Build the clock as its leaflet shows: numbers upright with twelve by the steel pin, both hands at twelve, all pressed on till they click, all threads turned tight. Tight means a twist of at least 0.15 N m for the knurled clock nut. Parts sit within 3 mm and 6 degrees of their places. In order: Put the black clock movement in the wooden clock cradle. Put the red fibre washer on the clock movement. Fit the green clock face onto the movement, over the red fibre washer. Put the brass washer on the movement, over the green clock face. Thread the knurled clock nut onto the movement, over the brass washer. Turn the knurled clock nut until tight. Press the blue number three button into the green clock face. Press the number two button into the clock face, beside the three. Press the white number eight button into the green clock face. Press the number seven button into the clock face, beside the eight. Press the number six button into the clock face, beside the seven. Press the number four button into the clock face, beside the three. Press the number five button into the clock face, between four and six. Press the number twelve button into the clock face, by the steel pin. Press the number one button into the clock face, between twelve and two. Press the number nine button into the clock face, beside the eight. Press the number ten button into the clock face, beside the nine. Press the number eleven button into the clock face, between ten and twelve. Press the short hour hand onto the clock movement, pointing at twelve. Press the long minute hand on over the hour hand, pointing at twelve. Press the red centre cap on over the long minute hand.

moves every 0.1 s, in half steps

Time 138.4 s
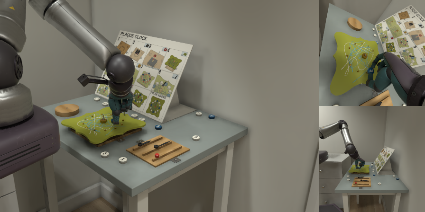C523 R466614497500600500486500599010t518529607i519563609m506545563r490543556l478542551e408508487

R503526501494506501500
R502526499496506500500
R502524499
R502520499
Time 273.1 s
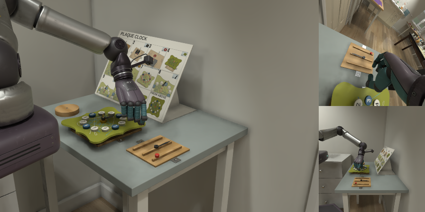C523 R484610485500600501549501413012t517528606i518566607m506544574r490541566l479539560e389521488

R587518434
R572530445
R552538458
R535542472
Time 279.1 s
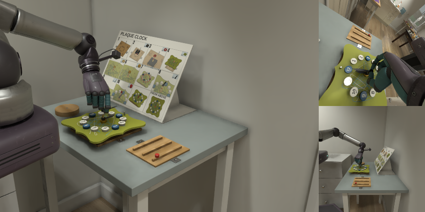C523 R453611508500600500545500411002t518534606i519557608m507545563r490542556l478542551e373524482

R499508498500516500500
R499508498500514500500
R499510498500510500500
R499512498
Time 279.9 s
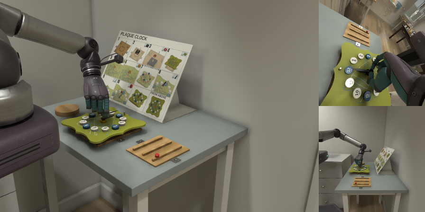C523 R453615508500600499538499408002t518534606i519557608m507545563r490542556l478542551e375527484

hold
hold
Rt501508497i501490494r500501499
hold
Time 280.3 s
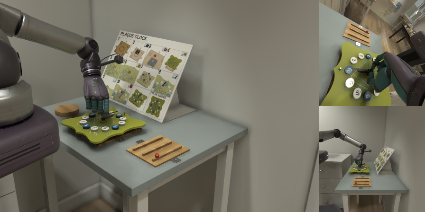C523 R453615508500600499538499408002t518534606i519557608m507545563r490542556l478542551e375527484

hold
R501502497t502513493i503486491m500500501
R499504498t503518489i504483487
R499508498t502519489i504482487
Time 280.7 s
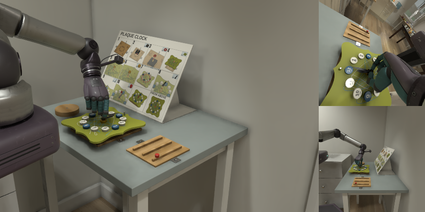C523 R453615508500600499538499408002t518534607i518557608m507545564r490543556l478542551e375527484

R501508497t502520489i504481487m500500499
hold
hold
hold
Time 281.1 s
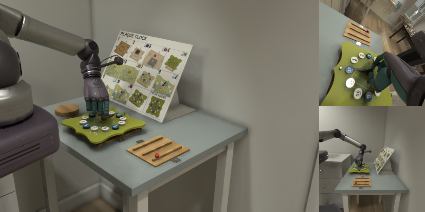C523 R453616508500600500538500408002t518534607i519557608m507545563r490543556l478542551e375528484

hold
R499502498
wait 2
R501502497500498500500
R501502497500496500500
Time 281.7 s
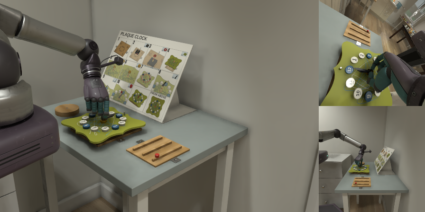C523 R453616508500600500539500408002t518534607i519557608m507545563r490543556l478542551e375528484

R501502497500492500500
R501502497500490500500
hold
R501502497500494500500
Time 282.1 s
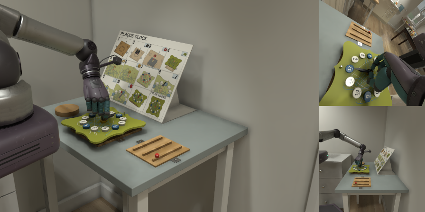C523 R453616508500600500543500410002t518534607i519557608m507545563r490543556l478542551e374528483

hold
hold
hold
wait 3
R499506498
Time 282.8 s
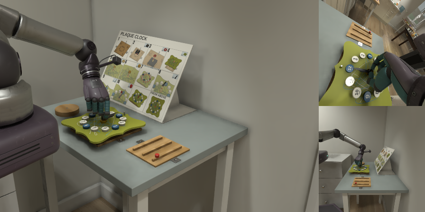C523 R453616508500600500544500410002t518534607i519557608m507545563r490543556l478542551e374528483

R499508498
R499512498
R499516498
hold
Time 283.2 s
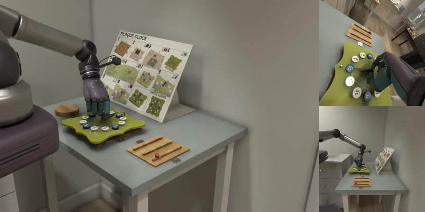C523 R453617508501600500544500410002t518534606i519557608m507545563r490543556l478542551e374528483

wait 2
R501506497
R501500497t502515493i503484490
Rt501505498i501494497
R501500497t500499500i500501500
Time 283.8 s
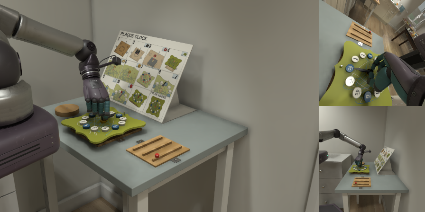C523 R453616508500600500544500410002t518534606i519557608m507545563r490543556l478542551e374528483

Rt500497500i500503500
Rt500494501i500505500
Rt500492500i499509499m500499505r500498504l500498504
Rt500497500i499506500m500499506r500499504l500499503
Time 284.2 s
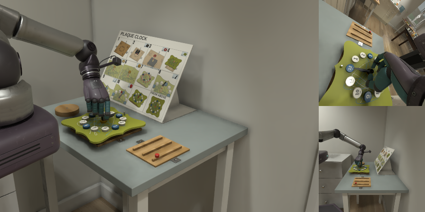C523 R453617508500600500544499410013t518527606i518565607m507544565r490541558l478540553e374528483

Rm500500506r500500505l501498505
Rm500500506r500499505l501500503
Rm500500505r500500504l500500503
Rt499500500m500499504r500500502l500500502
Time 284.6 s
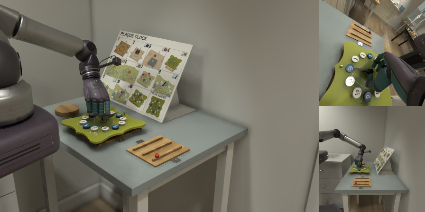C523 R453617508500600500544499410013t518528606i518566608m507544573r490541564l478540557e374528483

Rr500500502l500500502
hold
Rl501500501
Rr500499501
hold
Rl500499501
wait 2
R501490497
R503480496
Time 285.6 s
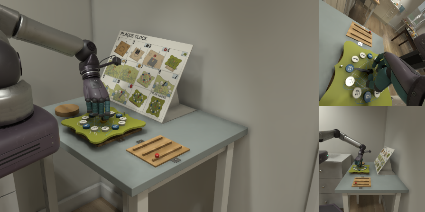C523 R453616508500600499544499410012t517528606i518566608m507543574r490540566l478539560e374528483

R514470483
R528466469500498500500
R550472445
R569482426500498500500e516486505
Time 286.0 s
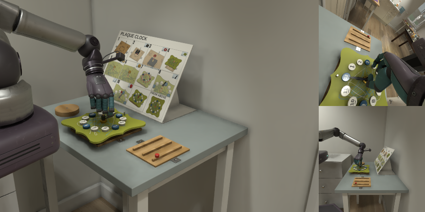C523 R458611502500600500545499411012t517528606i518566608m507543574r490540566l478539560e374524483

R580490413500498500500
R588496407500496500500
R590498406
R591498403
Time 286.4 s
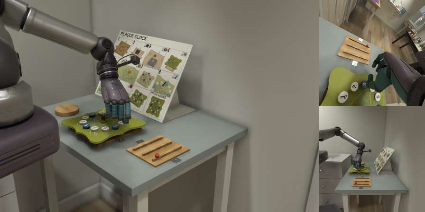C523 R472611487500600500546500411012t517528606i518566608m507543574r490540566l478539560e380522485

R589498404502498499500
R589498404
R586502408500496500500
R582506412
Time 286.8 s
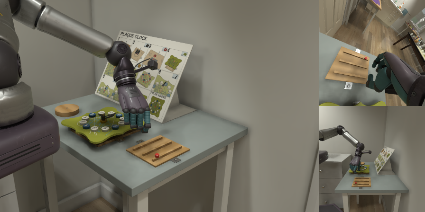C523 R487611472499600500548500412012t517528606i518566608m507543574r490540566l478539560e391520488

R572516422499496498500
R560524435
R542534452
R529538466
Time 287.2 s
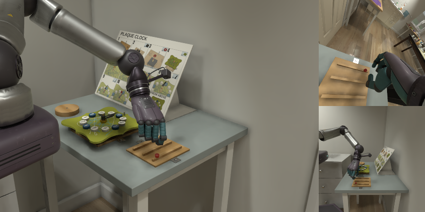C523 R497615462500600500549500413012t517528606i518566608m507543574r490540566l478539560e403520492

R517534482
R508526489
hold
R501506497
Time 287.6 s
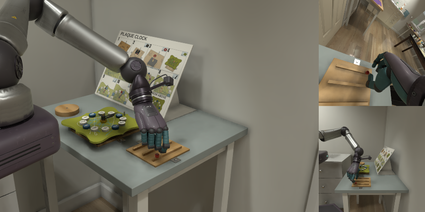C523 R498619461500600500549500413012t517528606i518566608m507543574r490540566l478539560e406523493

hold
hold
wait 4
R501508497500498500500
R501516497
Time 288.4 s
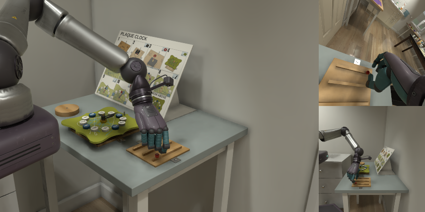C523 R498620461500600500549500413012t517528606i518566608m507543574r490540566l478539560e406523493

R503524496
R503526496
R503524496
R501520497
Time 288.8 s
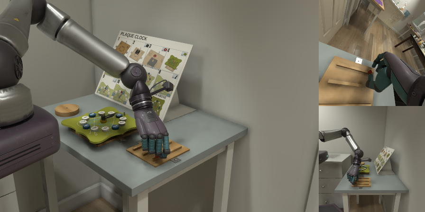C523 R499623461500600500550499413012t517528606i518566608m507543574r490540566l478539560e408526494

hold
Rt500505500i500495500
hold
Ri500495500
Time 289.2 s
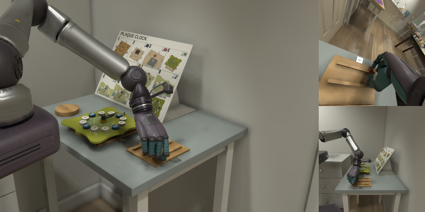C523 R499626460500600500550499413007t517531607i518563608m507543574r490540566l478539560e408527494

Ri501495500
Ri501495500
Rt501502500i501495500
Rt501499499i500499499
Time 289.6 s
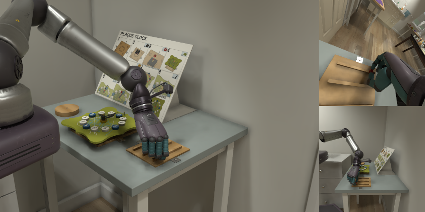C523 R499625461500600500550499413003t517532607i519558609m507543574r490540566l478539560e408527494

Rt501503498i501496497m500500499r500501499l501500499
Rt500508496i501493495m500500497r500500497l501500497
R501496497t501511495i502491495
R501488497m500500497r500500497l501500497
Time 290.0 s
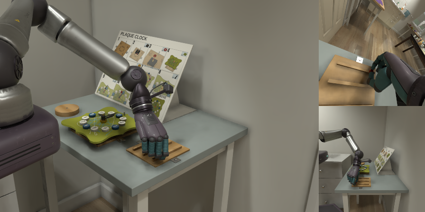C523 R499625461500600500550500413001t518534606i519557607m507543572r490540564l479539557e408527494

R499474498t501510496i501490495m500500497r500500497l501500497
R496458500m500500497r500500497
R487442509m500500497r500500497l500500498
R474428523t501510495i502489494m500500497r500501497l500500498
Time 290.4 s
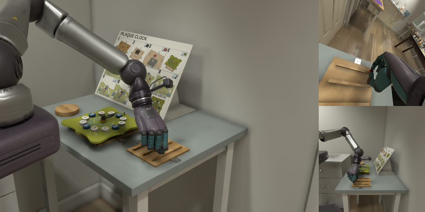C523 R498621461500600500550500413001t517534606i518557608m507543568r490540561l479539555e406523493

R454428545
R433442569m500500497r500501498l500501498
R418464583e408496473
R408482591e410508474
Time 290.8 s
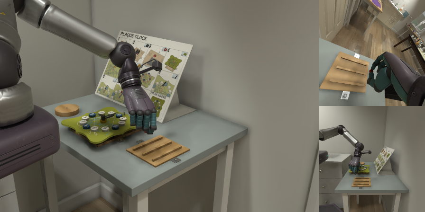C523 R488609471501600500550500413001t517534606i518557608m507543564r490541558l479540552e393519489

R405494593m500501499r499501499l500501499e418516474
R404498596
R406500595
R408500591m500501499r500502499l500501499
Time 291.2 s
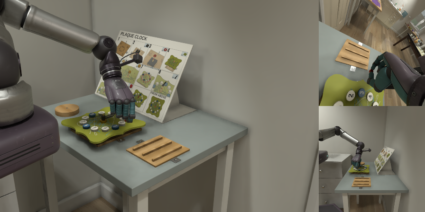C523 R472609487501600500550499413001t517534606i518557608m507544563r490542557l478541551e379521484

R414500585
R423498576
R435498565
R446498552
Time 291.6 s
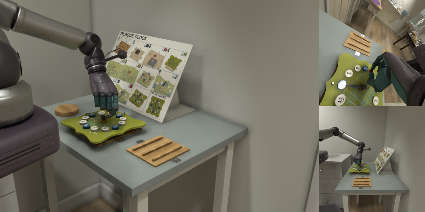C523 R459609501501600499549499413002t517534606i519557608m507545562r490543556l478542550e373523481

R458500541
R470500528
R482500517
hold
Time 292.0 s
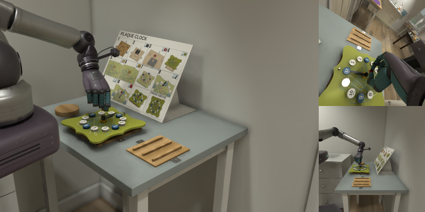C523 R453609507501600499549499413002t517534606i519557608m507545562r490543556l478542550e371523480

hold
hold
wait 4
R499506498503500501500
R499514498
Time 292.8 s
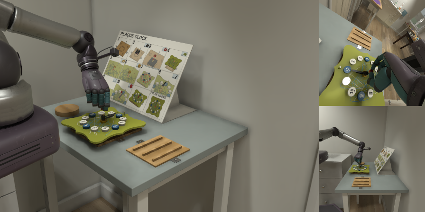C523 R453609507500600500550500413002t517534606i519557608m507545562r490543556l478542550e372523480

R499522498504500503500
R499522498
R501520497503500501500
R501516497
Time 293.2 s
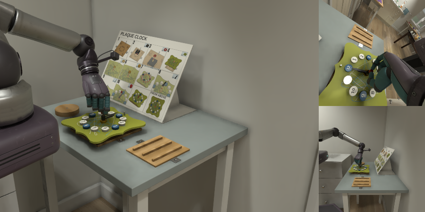C523 R452613508499600501550502413002t517534606i519557608m507545562r490543556l478542550e372525481

hold
hold
hold
hold
